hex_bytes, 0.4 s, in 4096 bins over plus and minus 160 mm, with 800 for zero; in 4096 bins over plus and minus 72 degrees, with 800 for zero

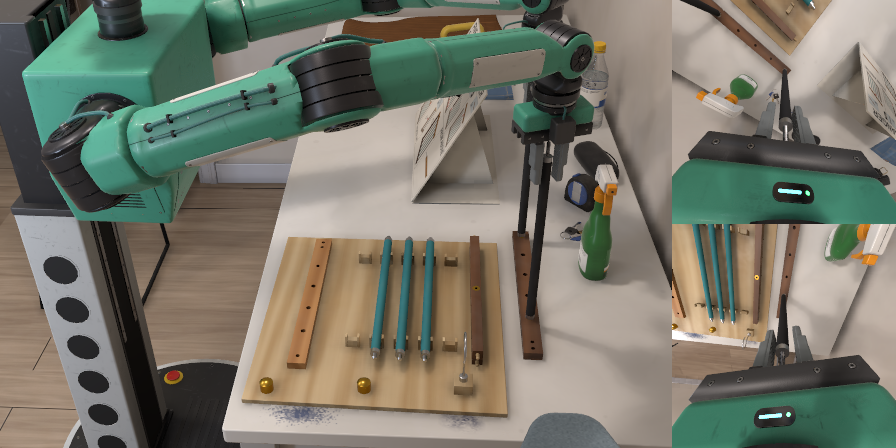R 298 691 1122, 0 100 1, 98 0 22, 25. L 329 690 1371, 0 100 0, -38 0 93, 25. Base. Camera 1757, -3 57 82, 100 5 0

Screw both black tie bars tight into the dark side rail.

7FE7F87FA7FE80727BC508017FE8067FF801273C4F800800800
